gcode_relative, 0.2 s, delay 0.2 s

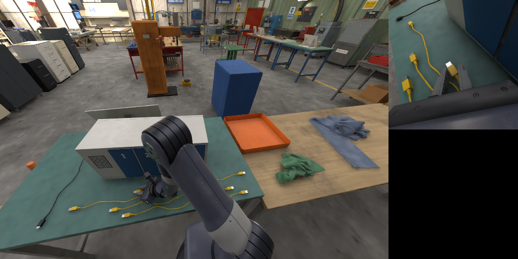R 329 409 17, 23 79 -57, 96 -28 0, 21. Base. Head -4 42. Camera 24 149 707, 74 -6 -67, -7 -100 0

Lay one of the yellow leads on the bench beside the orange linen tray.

G91 G1 X-0.3 Y-0.6 Z2.6 A0.0 B0.0 C0.0 S0.0
